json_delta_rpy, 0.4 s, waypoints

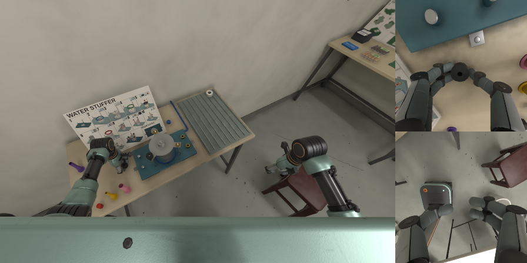R 351 -347 970, 1 0 -100, 7 -100 0, 26, tips 0 -22 130, 12 21 131, -12 21 131. L 434 402 818, 0 0 -100, -99 -15 0, 24, tips 0 21 145, 12 -21 147, -12 -20 146. Base. Head 0 57. Camera 122 0 1654, 54 0 -84, 0 -100 0

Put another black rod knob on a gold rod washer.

{"right": {"position": {"x": -0.1, "y": -0.1, "z": 0.0}, "thumb": {"thumb_x": 0.0, "thumb_y": -0.7, "thumb_z": 0.7}, "index": {"index_x": 0.0, "index_y": 0.1, "index_z": -0.1}, "middle": {"middle_x": 0.0, "middle_y": 0.2, "middle_z": 0.1}}, "left": {"position": {"x": 7.2, "y": -11.0, "z": 54.2}, "rotation": {"roll": 0.0, "pitch": 0.1, "yaw": 5.8}, "grip": 0.07, "thumb": {"thumb_x": 0.0, "thumb_y": -12.0, "thumb_z": -4.0}, "index": {"index_x": 0.0, "index_y": 10.0, "index_z": -3.0}, "middle": {"middle_x": 0.0, "middle_y": 8.0, "middle_z": -3.0}}, "base": {"forward": -0.1, "left": -0.2, "turn_left": 0.0}}
